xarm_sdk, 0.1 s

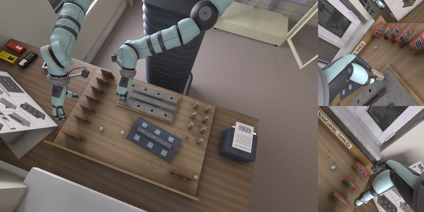R 633 -247 148, 0 0 -100, 100 0 0, 81, tips 13 -10 103, 18 89 104, 3 90 105. L 493 -93 76, 6 5 -100, -100 -3 -6, 2, tips 12 -30 104, 13 -52 105, 6 -38 53. Base. Camera 770 132 758, -39 -9 -92, -33 94 4
right.set_servo_cartesian([632.9, -247.1, 147.6, -179.9, -0.2, 90.0])
right.set_gripper_position(850)
right.move_thumb(12.6, -10.4, 103.3)
right.move_index(17.8, 89.0, 104.3)
right.move_middle(3.4, 89.6, 105.3)
left.set_servo_cartesian([492.8, -92.8, 75.7, -176.7, 2.8, -87.9])
left.set_gripper_position(26)
left.move_thumb(12.2, -29.9, 104.5)
left.move_index(12.9, -52.0, 105.1)
left.move_middle(5.5, -37.9, 52.8)
base.move(0.0, 0.0, 0.0)

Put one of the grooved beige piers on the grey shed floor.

right.set_servo_cartesian([632.7, -246.9, 147.4, -179.9, -0.2, 90.0])
right.move_thumb(12.6, -10.3, 103.3)
left.set_servo_cartesian([491.9, -93.1, 70.3, -176.8, 2.8, -88.0])
left.set_gripper_position(0)
left.move_thumb(12.5, -37.8, 102.6)
left.move_index(13.9, -44.1, 102.8)
left.move_middle(5.5, -37.4, 53.4)
base.move(0.1, 0.0, 0.0)
